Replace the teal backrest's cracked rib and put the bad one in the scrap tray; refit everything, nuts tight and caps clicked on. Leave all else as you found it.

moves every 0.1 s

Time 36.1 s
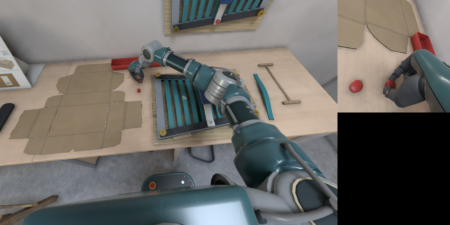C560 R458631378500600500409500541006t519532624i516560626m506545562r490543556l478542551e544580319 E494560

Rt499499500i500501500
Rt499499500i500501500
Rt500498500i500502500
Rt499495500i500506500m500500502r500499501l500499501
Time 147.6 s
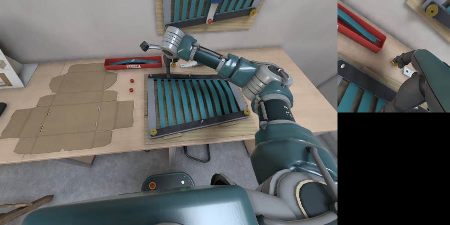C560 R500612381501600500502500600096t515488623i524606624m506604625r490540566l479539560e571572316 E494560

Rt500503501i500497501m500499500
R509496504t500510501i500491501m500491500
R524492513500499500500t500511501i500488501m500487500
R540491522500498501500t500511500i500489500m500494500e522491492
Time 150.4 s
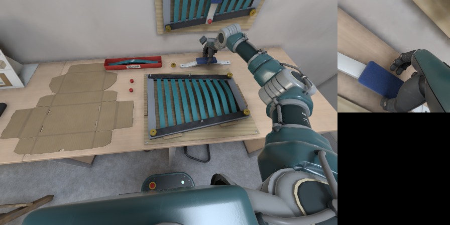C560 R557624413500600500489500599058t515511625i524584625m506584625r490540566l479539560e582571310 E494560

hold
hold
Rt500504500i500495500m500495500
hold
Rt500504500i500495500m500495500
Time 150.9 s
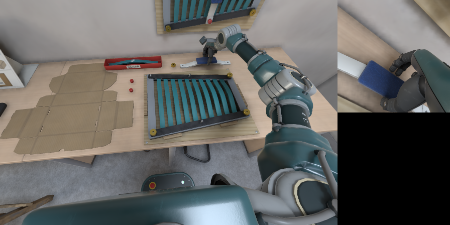C560 R557624413500600500489500599053t515512625i524580625m506580625r490540566l479539560e582571310 E494560

Rt500504500i500495500m500495500
Rt500499500i500495500m500495500
Ri500495500m500495500
Rt500503500i500499500m500499500l500500499
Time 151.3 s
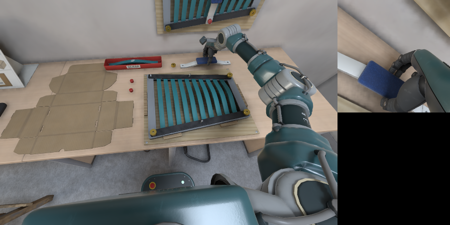C560 R557624413500600500489500599049t515512625i524575626m506575625r490540566l479539560e582571310 E494560

Rt501514498i499497499m500497499r500500498l500500498
Rt501523496i499493499m500494498r500500497l501500497
Rt501523496i499490498m500491497r500500497
Rt501522496i499487498m500488497r500500497l501501497
Rr500500497
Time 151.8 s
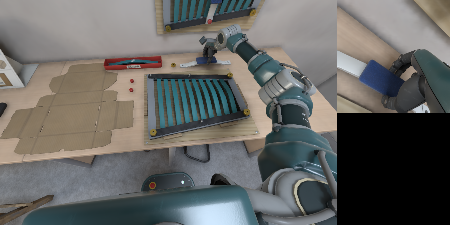C560 R557624413500600500489500599045t515516624i524576625m506576625r490540563l479540557e582571309 E494560

Rr500500497l500500498
Rr500500497l500500498
hold
Rr500501497l500501498
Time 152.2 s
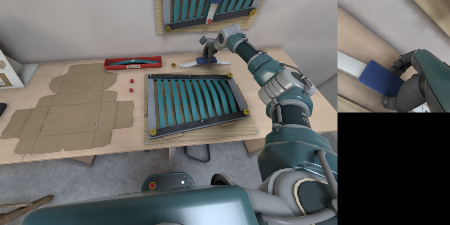C560 R557624413500600500489500599045t515516624i524575625m506575625r490540559l479540554e582571309 E494560

hold
R499497499
R499493498r500501499l500501498
R499488498
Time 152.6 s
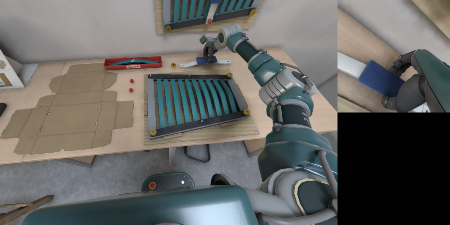C560 R557623413500600500489500599045t515516624i524575625m506575625r490541557l478541551e583571309 E494560

R499484499
R497476495500497500500r499501499
R495466488500492500500
R492462478500486500500
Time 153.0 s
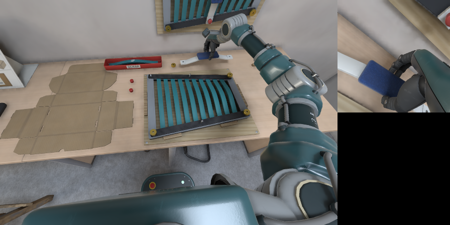C560 R556615411500600501485500599045t515516624i524575625m506575625r490542556l478542551e585568308 E494560

R489466468500479500500e523489486
R486475461500475500500
R485482458500473500500
R484489458499473501500
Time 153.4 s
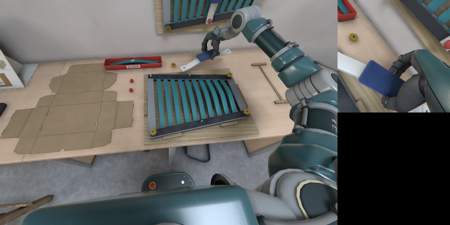C560 R550603395501600501450499587045t515516624i524575625m506575625r490542556l478542551e595565302 E494560

R484492459499473501500
R484495459499472500500
R484496458500472500500
R484498458499473501500
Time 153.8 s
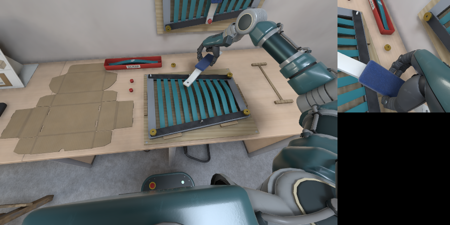C560 R544601379501600501422500562045t515516624i524575625m506575625r490542556l478542551e601566296 E494560

R485499458499473501500e509499490
R484501458499473500500
R484502459500473500500t503523496r500501500
R484504459499472500500
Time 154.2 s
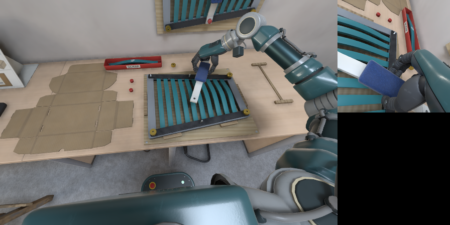C560 R538602363500600501404500529045t515516624i524575625m506575625r490543556l478542551e604566292 E494560

R485506458499472500500
R485509459499474500500
R485512462499476500500
R488513472499481500500
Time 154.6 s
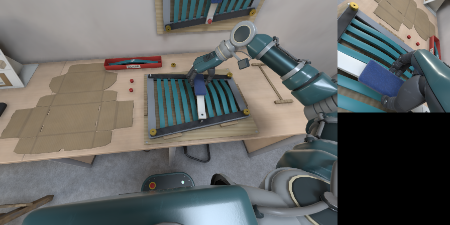C560 R532606347500600500400500494045t516516625i524575625m506575625r490543556l478542551e605568290 E494560

R493512485
R498508495
hold
hold
Rt501523495i499489498m499489497
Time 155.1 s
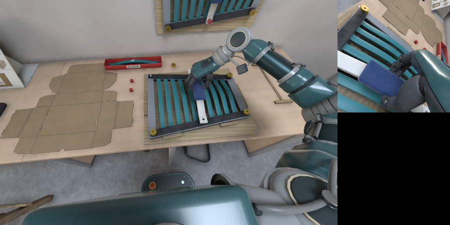C560 R532609345500600500401500489045t516516624i524575625m506575625r490543556l478542551e605570290 E494560

hold
R499500500
R498501501500499500500
R498501501
R498501501
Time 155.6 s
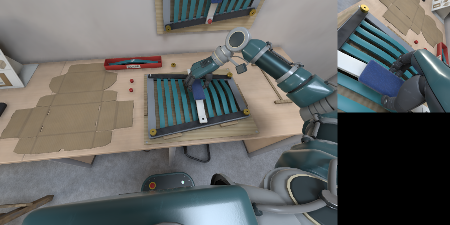C560 R531609346500600500401500488045t516516624i524575625m506575625r490543556l478542551e604570290 E494560

R499501500
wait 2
R499499499
Rt500522496
hold
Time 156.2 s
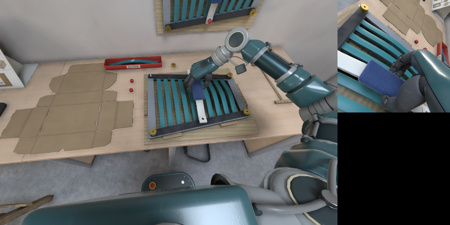C560 R531610346500600500401500489045t515516624i524575625m506575625r490543556l478542551e604570290 E494560

R499500499500499500500
R499501499
hold
R500501499
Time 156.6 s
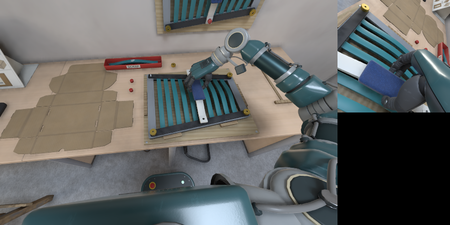C560 R531610346500600499401500488045t515516624i524575625m506575625r490543556l478542551e604570291 E494560

R500501499
R499502499
R499503499
R499505499
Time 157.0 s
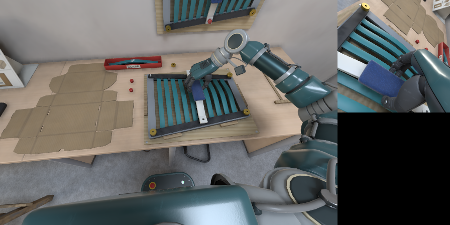C560 R531611346500600499401500488045t515516624i524575625m506575625r490543556l478542551e604571290 E494560

R499506499
R499499499
hold
hold
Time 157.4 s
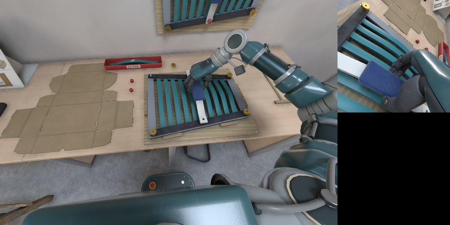C560 R531611346500600499401500488045t515516624i524575625m506575625r490543556l478542551e604571291 E494560

hold
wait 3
R499498499
R499497499
R499496499
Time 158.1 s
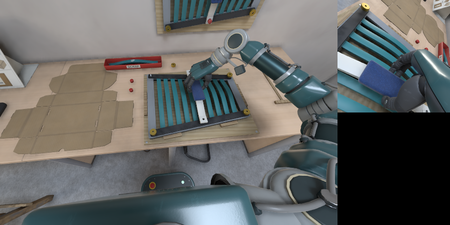C560 R531611346500600499401500488045t515516624i524575625m506575625r490543556l478542551e604571290 E494560

R499496499
R500496499
hold
R499498499
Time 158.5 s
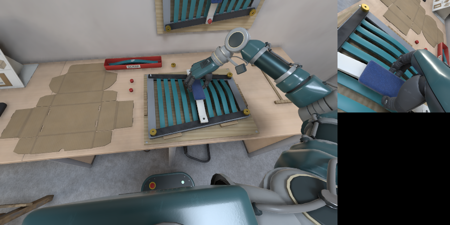C560 R531610346500600499401500488045t515516624i524575625m506575625r490543556l478542551e604571291 E494560

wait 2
R499499499500501500500
R499499498
R499499498500502500500
R499498498
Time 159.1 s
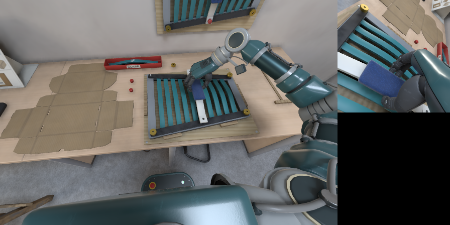C560 R531610346500600499401500489045t515516624i524575625m506575625r490543556l478542551e604570290 E494560

Rt502523495
hold
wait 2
R500500499500501499500
R500501499
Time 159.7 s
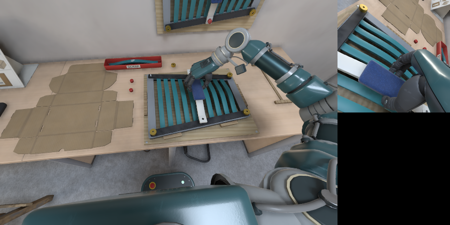C560 R531610346500600499401500490045t515516624i524575625m506575625r490543556l478542551e604570290 E494560

hold
R499501499
R499501499
R499502499
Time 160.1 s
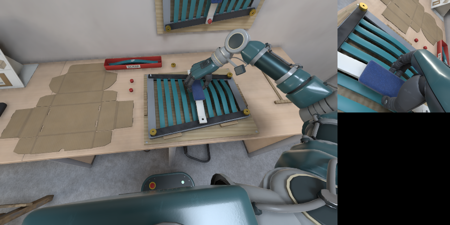C560 R531611346501600499400501491045t515516624i524575625m506575625r490543556l478542551e604571290 E494560

R499503499
R499505499
R499505499
R500505499
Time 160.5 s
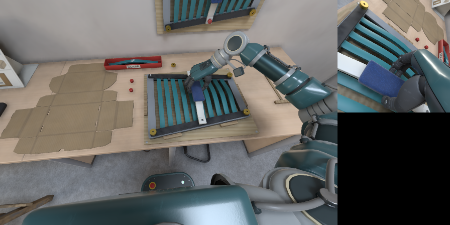C560 R531613346501600499400501491045t515516624i524575625m506575625r490543556l478542551e604571290 E494560

R500505499
R499506499
R499506499
R499505499
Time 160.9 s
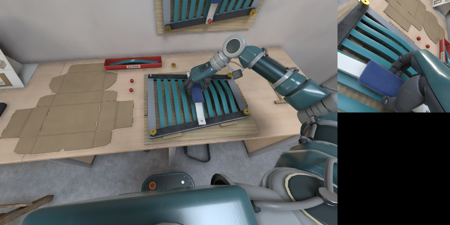C560 R531615346501600499400500491045t515516624i524575625m506575625r490543556l478542551e604572289 E494560

R500503499
R499501499
hold
R499500499
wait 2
Rt501512499i500494500m500494499
Rt500501500i500499500m500499500
Rt500499500i500501500m500501500
Rt500499500i500502500m500502500
Rt500499500i500502500m500502500
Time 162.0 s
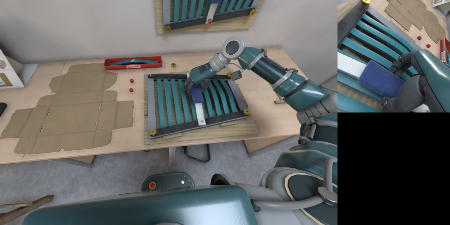C560 R531616346501600499400501491049t514513625i524577626m506577625r490543556l478542551e604573289 E494560

Rt500498500i500503500m500503500
Rt500493500i500508500m500508500r500498503l500499503
Rt500493500i500509500m500509500r500497504
Rr500498506l501498506
